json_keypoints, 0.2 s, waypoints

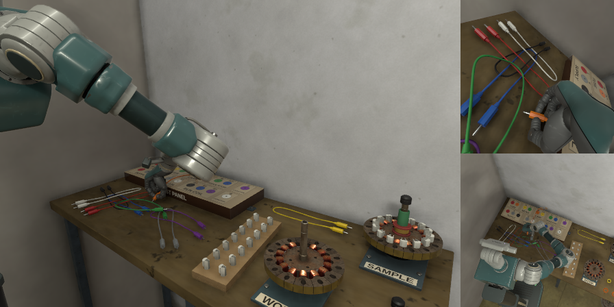R 451 7 6, -2 -1 -100, 15 99 -1, 1, tips 18 33 106, 19 56 108, 6 43 73, -10 40 65, -21 40 58. Base. Camera -244 -690 439, 84 47 -28, 48 -88 -3
{"arm": {"points": [453.0, 7.9, 125.7, 449.1, -3.8, 5.8, 452.3, 17.4, 5.6], "thumb": [17.8, 33.4, 106.0], "index": [18.8, 56.3, 107.7], "middle": [6.2, 43.4, 72.7], "ring": [-9.7, 40.2, 65.1], "little": [-21.2, 39.7, 58.1]}, "base": [0.0, 0.0, 0.000]}

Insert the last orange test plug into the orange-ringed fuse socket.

{"arm": {"points": [454.0, 7.9, 126.2, 449.6, -3.2, 6.4, 452.7, 16.6, 6.1], "thumb": [18.3, 37.2, 104.8], "index": [19.3, 52.1, 105.6], "middle": [6.2, 43.3, 69.7], "ring": [-9.7, 40.2, 62.0], "little": [-21.2, 39.5, 56.2]}, "base": [-0.1, 0.1, 0.000]}
